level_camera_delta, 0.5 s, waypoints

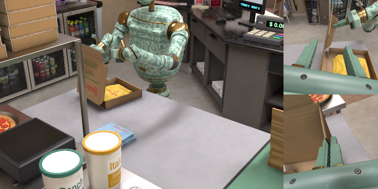R -360 725 2020, -70 39 -60, -65 1 76, 2. L -183 614 1789, -65 26 71, 76 20 62, 52. Base. Camera 1810, -1 43 90, 100 1 0

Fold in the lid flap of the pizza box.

R500499500498500500498 L470510530500499500480 B500499500
